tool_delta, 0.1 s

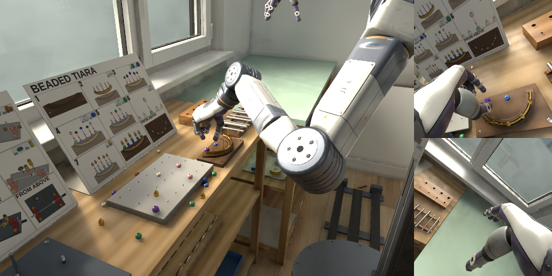R 280 119 1259, 0 100 0, -89 0 45, 96, tips 15 -12 123, 21 106 124, 4 106 125, -13 107 122, -28 104 102. L 3 412 857, 5 99 13, 97 -2 -26, 12, tips 15 -27 124, 15 -65 125, 6 -44 74, -10 -40 66, -21 -39 59. Base. Camera 475, 0 44 90, 100 1 0

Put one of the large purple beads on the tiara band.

R500500500 L498499499503498481501t500500500i500500500m500500499r500500500l500500500 B500500500
